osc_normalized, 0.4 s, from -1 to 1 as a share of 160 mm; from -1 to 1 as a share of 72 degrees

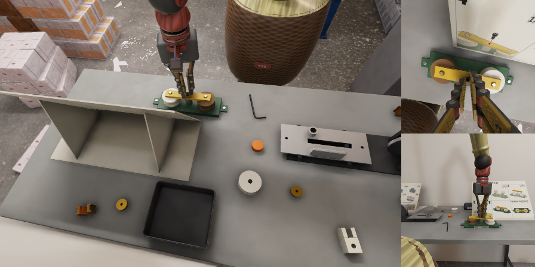R 470 -199 74, 0 0 -100, 36 -93 0, 8. Camera 865 0 567, -46 -20 -87, -29 96 -7

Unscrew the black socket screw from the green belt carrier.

[0.013, -0.021, -0.001, 0.000, 0.000, 0.511, 1.00]
